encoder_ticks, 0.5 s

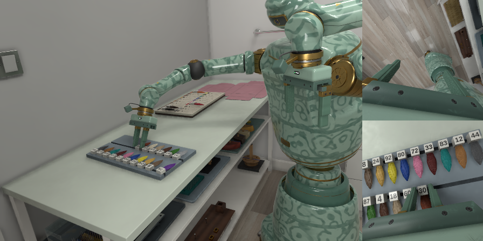R joints 103 30 -100 64 -98 58 -24, 724 -174 36, 36 32 -88, 65 -76 -1, 29. L joints 28 128 7 132 163 -98 67, 336 333 251, -4 0 -100, 1 -100 0, 110. Torso joints 196. Base. Camera 769 889 490, -20 -92 -33, -96 25 -10
3215,2391,905,2778,934,2711,1776,29,2366,3506,2126,3551,3901,931,2806,110,196,0,0,2048

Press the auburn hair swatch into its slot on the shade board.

3213,2391,906,2777,933,2708,1776,0,2366,3506,2126,3551,3900,931,2806,110,196,0,0,2048
